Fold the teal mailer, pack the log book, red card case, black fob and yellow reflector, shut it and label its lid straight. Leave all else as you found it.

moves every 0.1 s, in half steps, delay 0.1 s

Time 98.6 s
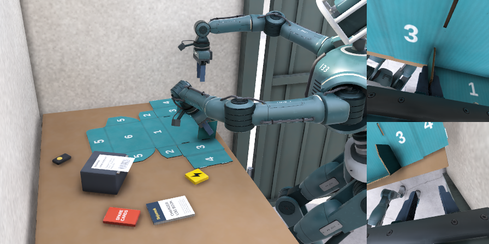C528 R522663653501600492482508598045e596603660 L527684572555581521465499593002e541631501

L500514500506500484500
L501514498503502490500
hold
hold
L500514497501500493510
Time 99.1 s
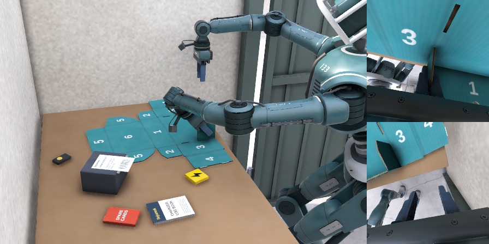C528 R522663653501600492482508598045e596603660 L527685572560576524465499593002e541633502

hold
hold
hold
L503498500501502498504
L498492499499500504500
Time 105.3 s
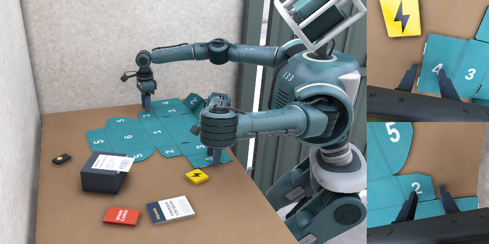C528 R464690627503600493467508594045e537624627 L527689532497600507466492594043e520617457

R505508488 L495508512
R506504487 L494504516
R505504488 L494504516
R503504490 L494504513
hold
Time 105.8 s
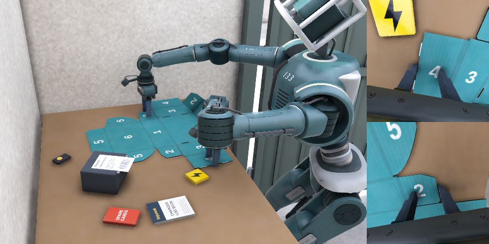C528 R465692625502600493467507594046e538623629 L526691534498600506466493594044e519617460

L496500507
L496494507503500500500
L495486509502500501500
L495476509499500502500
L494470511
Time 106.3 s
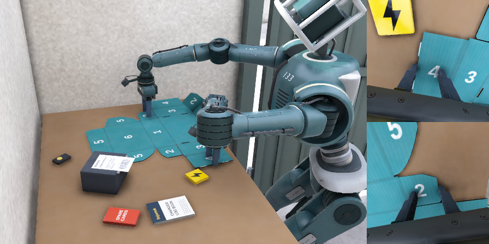C528 R465692625502600494467507594046e538623630 L526689535498600505466495594044e519616461

L493468512
L490468515506500502500
L490468518512500505500
L489468522518500507500
L487470528524500509500
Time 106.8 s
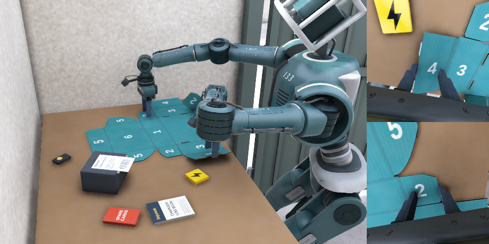C528 R465692625502600494467506594046e538623630 L525681537497600508466492594044e520613459

L485470537527500512500
L481468544525500510500
L483466546518502507500e498488509
L486468543507502501500e493480528
L483472533498500499500
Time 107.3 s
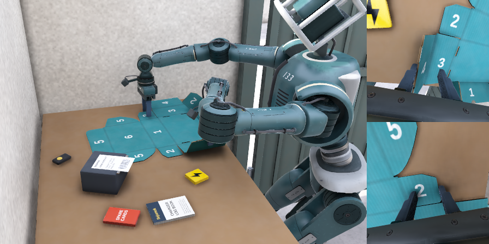C528 R465692625502600494467507594046e538623630 L522673547491596525467473591043e520610461

L477478515494500498500
R501504496 L462482502491500498500
R500504500 L444488493488500495500
L425502487488500495500
R500504500 L417520481488500495500
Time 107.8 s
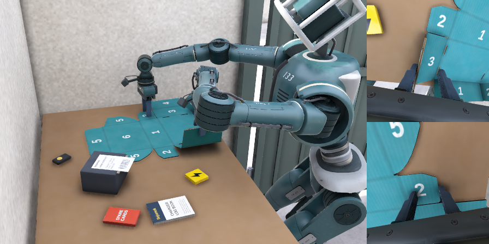C528 R465692625502600493467507594045e538623629 L512668548494598517467482592043e518609465

L423540480490500497500
L436556483491500498500
L455556489493500499500
L472546493494500501500
L487528497e497506510
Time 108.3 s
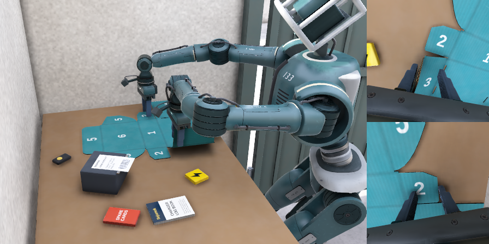C528 R465692625502600493467507594045e538623629 L495680544497600509466491594043e517616469

L494512498
hold
hold
L499502502498500499500
hold
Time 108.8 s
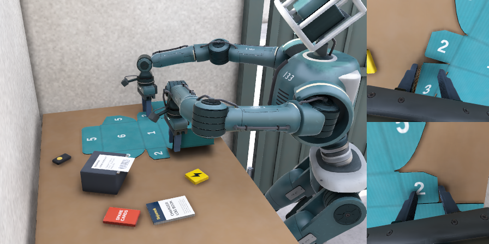C528 R465692625502600493467507594045e538623629 L494682543497600508466491594043e516615469

hold
hold
L488498498500502500500
L477496494500506500500
L462498489500512500500
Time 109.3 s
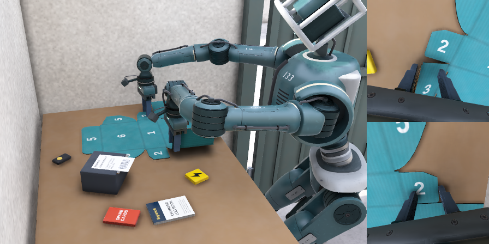C528 R465692625502600493467507594045e538623629 L493682543497600508467492594043e516615469

L456500487500514500500
L461504488498512499500
L471508491498508499500
L484506497499504502500
hold
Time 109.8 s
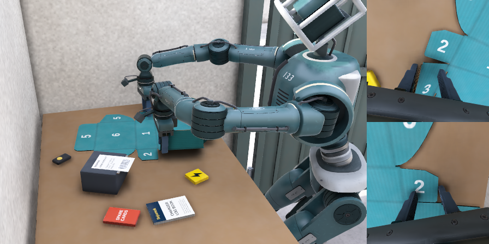C528 R465692625502600493467507594045e538623629 L484682540499600508477492597043e516617470

hold
L488500498500504500500
L474498497500508500500
L463498495500512500500
L458500494500514500500
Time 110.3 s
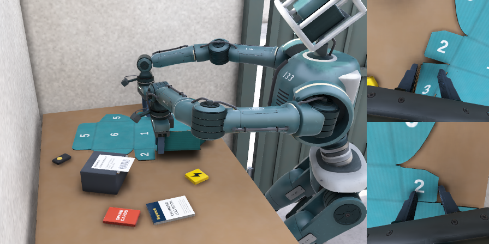C528 R465692625502600493467507594045e538623629 L480682540498600508481492598043e516618471

L461504494500512500500
L471506494498510499500
L484506497
hold
hold
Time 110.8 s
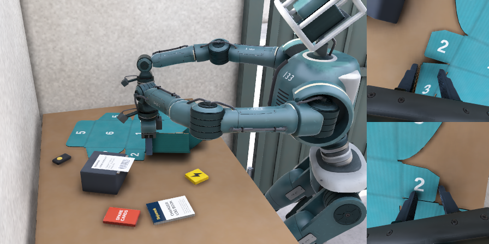C528 R465692625502600493467507594045e538623629 L472682538500600508490492599043e515619474

hold
L507502504500498500500
L519502505500496500500e503492490
L533500507500492500500e504486485
R500504500 L542500509500490500500
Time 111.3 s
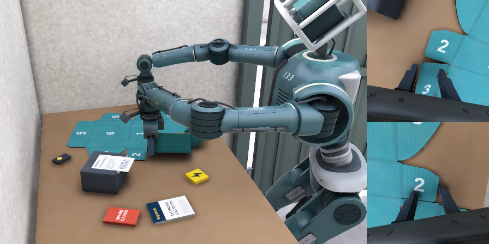C528 R465692625502600493467507594045e538623629 L476682539499600508487492599043e516618472

L551502511500490500500
L554502513500488500500
L556502517500488500500
L556500517500488500500
L554500519500488500500
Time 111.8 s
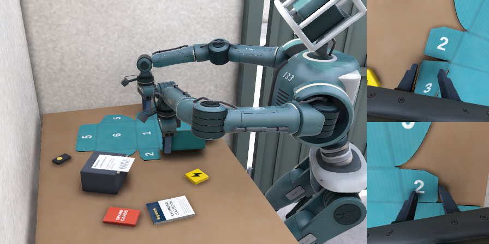C528 R465692625502600493467507594045e538623629 L490682542498600508477492597043e516617469

L553502521500488500500
L547502521500488500500e499490507
L542500519500490500500e498490512
L533500517500492500500e498494512
L524502512500494500503e498496512
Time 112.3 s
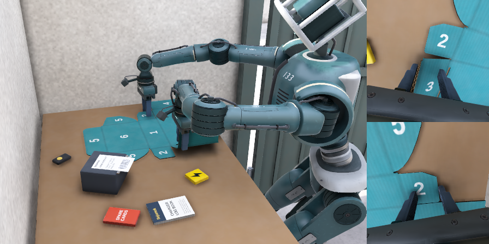C528 R465692625502600493467507594045e538623629 L502682547497600508467492594043e516615471

L515502497
L511500480498500499503
L512500463
L515498453500500500505
L516496446
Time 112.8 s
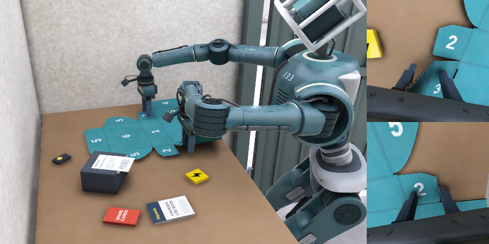C528 R465692625502600493467507594045e538623629 L507682541497600508466492594054e518614464

L516494446
L515488450
L510480456
L502468466
L495458475498500499495
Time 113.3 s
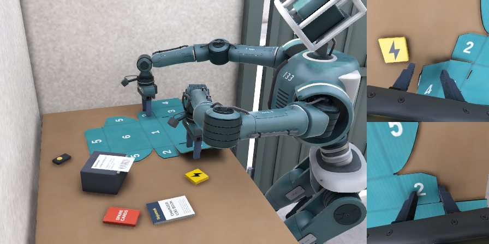C528 R465692625502600493467507594045e538623629 L510678529497600508466491594054e523613452

L493460484
L493472489e508484491
L495486496e504486498
L498496499
hold
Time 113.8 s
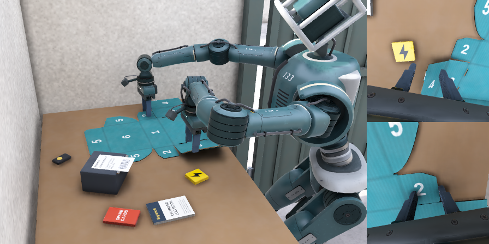C528 R465692625502600493467507594045e538623629 L509671526497600508466492594049e525609449

hold
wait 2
L480502502
L460506508500502500496
L440512523
L431520539500502500500
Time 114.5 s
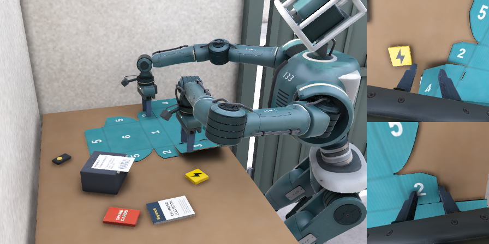C528 R465692625502600493467507594045e538623629 L501672528498600507467492594045e523611453

L440534557
L457544568
L477542559
L491532539e488508539
L498518519e495504519
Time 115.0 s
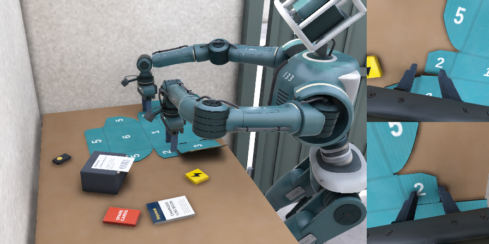C528 R465692625503600493467507594045e538623629 L491682542498600507468493594045e517615469

L499504507e499500504
hold
hold
L500500500500502500500
L500504500
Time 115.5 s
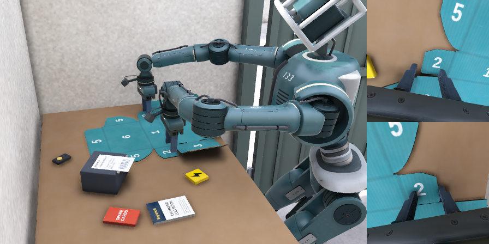C528 R465692625502600493467507594045e538623629 L491682543498600507468492594045e516615469

R497502500498502499500 L497526503
R494502501498504499500 L496546505
L498546506
L499532507
L497516510
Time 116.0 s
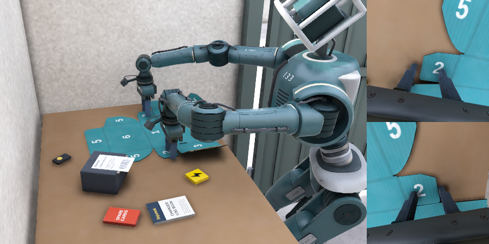C528 R465692625503600493469508595045e537624627 L491691544498600507468492595046e516620471

R498502499 L494506513
R499502494 L493506515
R501502493 L494506516
hold
L497504510
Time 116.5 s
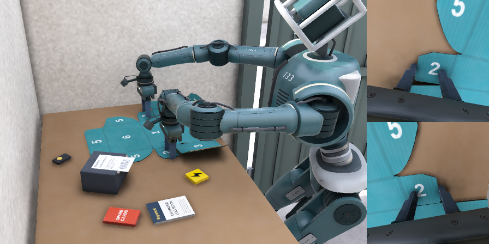C528 R465692625503600493468508595046e537624627 L490691546498600505468494595047e515620474

R500496497500500500500e502486504 L497500510
R500490497502500501500 L497492510
R501482496502500501500 L498484509502500501500
R502478491 L498476509
R505474488 L495470512
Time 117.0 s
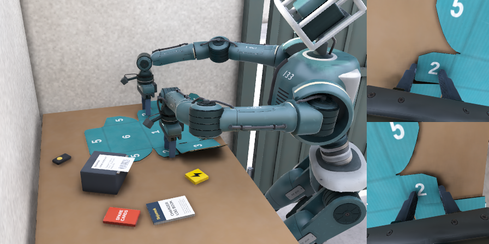C528 R465688625502600495469505595046e538620629 L490689546498600505468495595046e515619475

R504472485496500499500 L496468515506502502500
R505470481488500495500 L496466517512502505500
R506468477482498493500 L495466522518500507500
R507468472474498491500 L491464526526500509500
R510470466468498489500 L490466531532500511500
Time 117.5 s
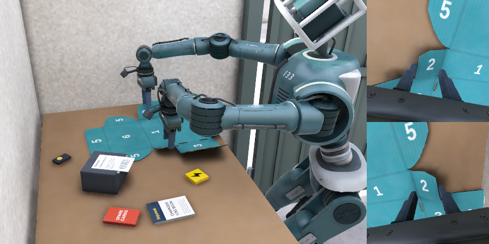C528 R466680621505599484469517593045e538618628 L489680550494599516469483593045e516617472

R512474466465500489500 L489470535535500511500
R514472465465500489500 L488470537535502511500e507504472
R514476457466500488500 L486474543535502511500
R515484450471500489500e494514482 L485482547531500510500
R517496452482500493500e514492540 L485494547519498505500
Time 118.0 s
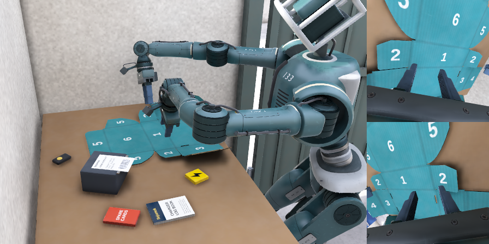C528 R469673610515588455472547583045e535623621 L485673561485588545472453584045e517619466

R517506457 L486506548
R516518459 L487518544
R512530461 L487532538
R509540471 L490542528
R506544487 L496544515
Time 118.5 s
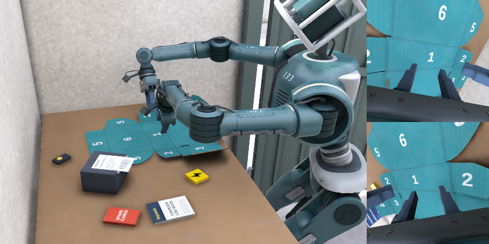C528 R473678600516587453472550582045e538621631 L482678571484587547472450582045e515622474

R501538496 L499538504
R500530497 L499530502
R501522498 L500520500
hold
hold
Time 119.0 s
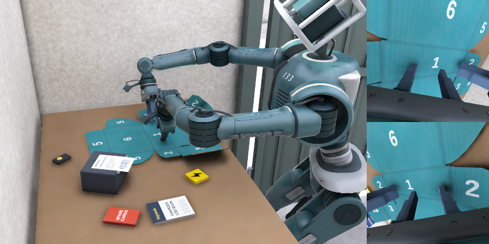C528 R473686599516587453473550582045e538626631 L481686572484587547472450582045e515627477

L500500500
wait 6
R499490502 L500490500
R499472502502500501500 L501472498497500500500
R494458513506500502500 L503464487493502496500
R489452532512500505500 L510472472488504490500
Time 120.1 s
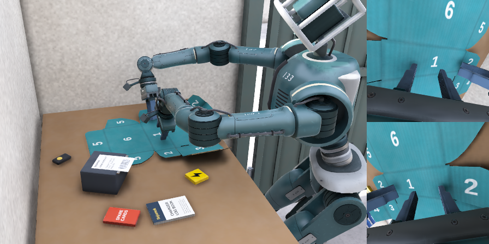C528 R473682599515587454472549583045e539623631 L481682572484587546472451583045e515625477

R484460551521500507500e498482499 L512484458484504482497e501478493
R481470564526500509500e496464492 L513488453481506476500
R487480557525498508505 L514494457479508472500
R499476533519492508500 L514502467480508468500
R514476517515482510514 L511508478481506466494
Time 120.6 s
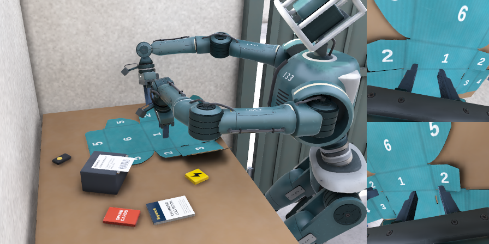C528 R469673612510595471468530590050e539615632 L485678561505595532469471591042e514622478

R524468518517474514500 L509512486484506466500
R528466516518470512507 L508514491487506466494
R527470512515466510500 L508518494488504464500
R524480509512464507506 L505518497490502465491
R522482508512464507500 L506520499494502466500
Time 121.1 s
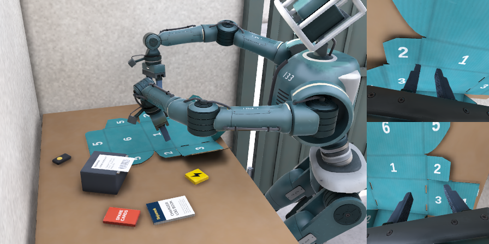C528 R476666616505599487443513581070e546606642 L487682558537591519468494595026e514627492

R522484508512464507505 L507518501500502469490
R522484505511462506500e518478515 L507518501503500474500
R519484505509466505503 L504512501506500484487
R516488506507474504500 L500506500504500493500
R510494503506484502500
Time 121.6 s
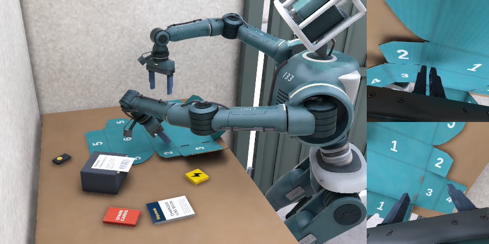C528 R481661618501600498419502559080e551601646 L488686558557580519469499595000e516633503

L500500500
R500498500
hold
hold
R493506502494508501497 L499496494499500507510
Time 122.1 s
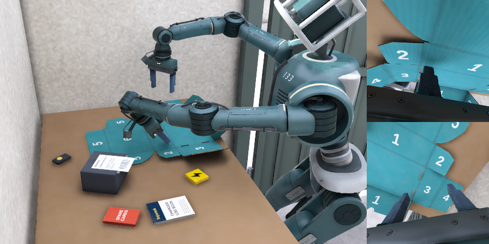C528 R482661618500600500417500555080e552601646 L488686558557580519469500595000e516633503

R486514504489516501490 L499490486500500516520
R478524508484524500500 L499482479501498524500e488468420
R474530510483532499493 L502476473500498531519
R471532510483536499500 L503478468499498533500
R470530509484536500493 L506484468502498533507
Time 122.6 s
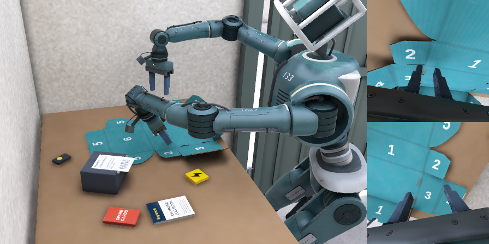C528 R477666620499599488430508571063e549607646 L489682553540590519468494595031e514625483

R468530510484536500500 L507490467502496533500
R468532507484536500493 L508496465502496535505
R470532509484536500500 L510500466502496535500
R470532509486536501496e491520492 L511502465503496534504
R474534510487530503500 L510508469503496531500
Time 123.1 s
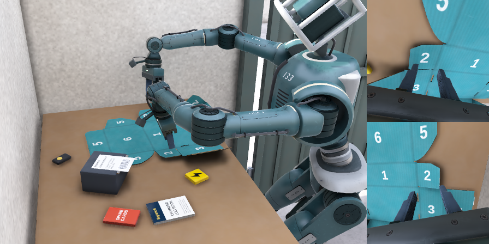C528 R469674622493597475457520588045e546614644 L491680544509597522469482593044e518620463

R481540505489522504500 L508512475502496525500
R490548502493512502500 L504526485503498515500e510498475
R497550500497504500500 L502538494502498507500
R500542497 L501538498
R500530497499500502500 L499528502502500501500
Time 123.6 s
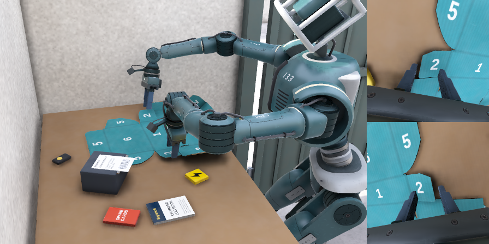C528 R465686623488595470470526592045e546621644 L492687539492597524470475592045e520621457

R501516493 L496514507
R505506488 L497506513
R506500484 L496500517
R506496484498500499500 L495496519
R504486485497500497500 L496486515504500501500
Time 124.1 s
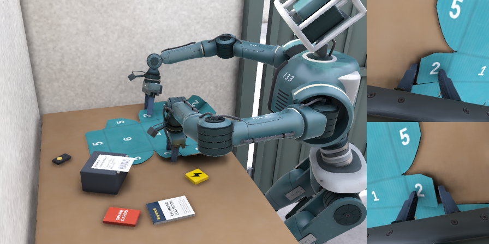C528 R466689620488594469469526592045e546622645 L491689542491597525470474592045e519622460

R505476488493500496500 L495474512509500502500
R505472481490500497500e500486500 L494468516510500503500
R507470479490498497500 L493466521510500503500
R508468475491498492500 L491466526510500503500
R510470472493496489500 L491468529510500503500
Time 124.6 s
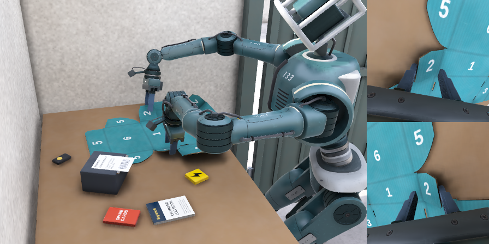C528 R468682617490593463470532590045e546619644 L490682546489595531470467590045e519620460

R511468468495496488500 L489466532510502503500
R512470466493496486500 L489468535510502503500
R512474461484496484500 L488474539519500505500
R515480453478494482500 L486478545525498508500
R516492449486494483500 L483492548518500507500
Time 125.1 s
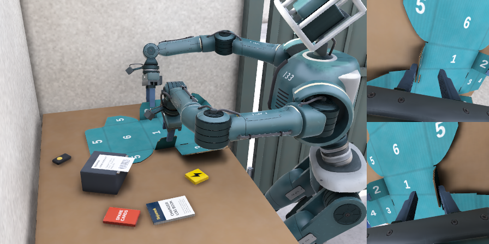C528 R471675607504589454472545585045e542619639 L487674556486589543472455585045e518621462

R518504447496494489500 L484504554
R515522453502494491500 L486522548
R512536463502496491500e488510477 L489536538e489510538
R508544478502498494500 L492544522
R502542491 L495542509
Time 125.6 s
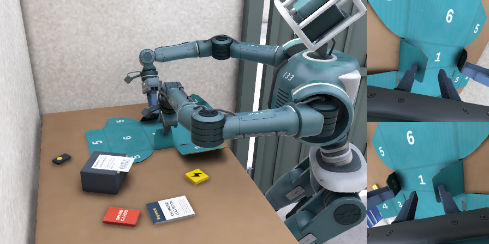C528 R475679595515587452473550582045e540622633 L483679567484587547473450583045e515624472

R501536498 L499536502
R500528500 L500528500
hold
R500506500 L500506500
L500502500
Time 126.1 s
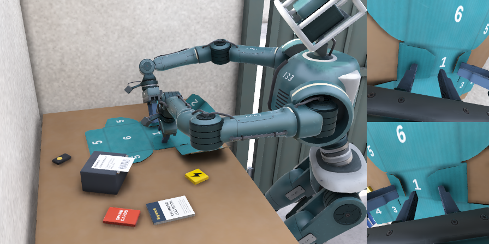C528 R475686595515587453473550582045e539625633 L483686568484587547473450582044e515627473

hold
hold
hold
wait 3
R500498500 L500498500
R499482502 L501482498498500499500
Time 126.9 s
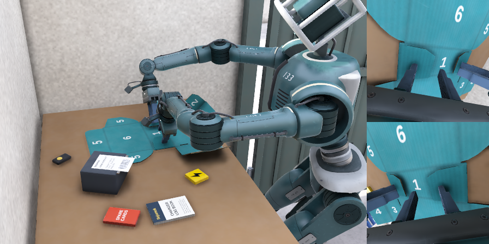C528 R475686595515587453473550582045e539625633 L483686568484587547473450582044e515627473

R496464507504500501500 L502466494497500497500
R492454522510500503500 L505466481492502494500
R487456541516500506500 L511478465486504486500
R480466559522500508500 L513486456481504479500
R481474564526498509505e501464493 L514490455479506472496
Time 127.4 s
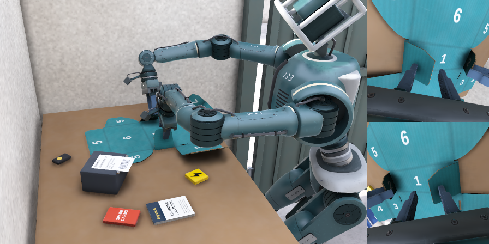C528 R473678599513590459472543586045e540619633 L484680564489590542472457586045e516623471

R494478545522494508500e505468504 L513498462479508469500
R509476523516488508510e510470519 L510504472481508469492
R520470517517478511500e521464531 L510510482483506468500
R526464516518472512507e527456533 L509514486485504464486
R527468512517468511500 L508516494488504464500
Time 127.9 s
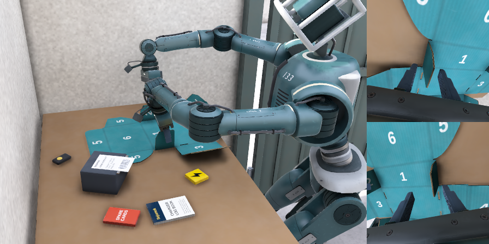C528 R473670610508597478460523589060e542610637 L487679555518595525469481593045e515623477

R525478510514464509506 L505518497490504465484
R524484509512464507500 L506520499492504465500
R522482508511464506506 L506520499497502466490
R522482505511462506500 L507516501502500473500
R521484507511464506500 L506514499505500478488
